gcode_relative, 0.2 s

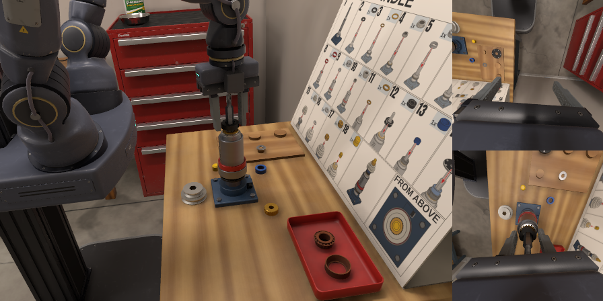R 414 -225 181, 0 0 -100, 98 21 0, 43. L 452 185 342, 0 0 -100, 0 100 0, 110. Base. Camera 337 -831 481, 9 85 -52, 99 -14 -5

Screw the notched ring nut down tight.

T1 G91 G1 X0.1 Y0.3 Z-0.2 A-0.1 B0.1 C23.7 S43.4
